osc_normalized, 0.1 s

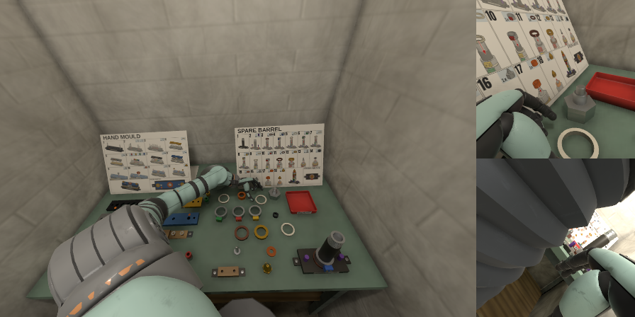R 154 -175 13, 24 27 -93, 51 78 36, 81, tips 13 -10 103, 18 89 104, 3 90 105. L 475 365 30, 7 -70 -71, -100 -10 0, 44, tips 12 -1 104, 13 -78 105, 5 -37 62. Base. Head 45 36. Camera 90 63 637, 53 57 -63, 70 -71 -5

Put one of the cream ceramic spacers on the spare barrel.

[0.000, 0.000, 0.000, 0.000, 0.000, 0.000, -1.00, 0.000, 0.000, 0.000, 0.000, 0.000, 0.000, 0.000, 0.000, 0.000, 0.001, -0.006, -0.004, 0.000, 0.000, 0.000, -0.09, 0.000, 0.000, 0.000, 0.000, 0.000, 0.000, 0.000, 0.000, 0.000, 0.000, 0.000, 0.000, 0.000, 0.000]
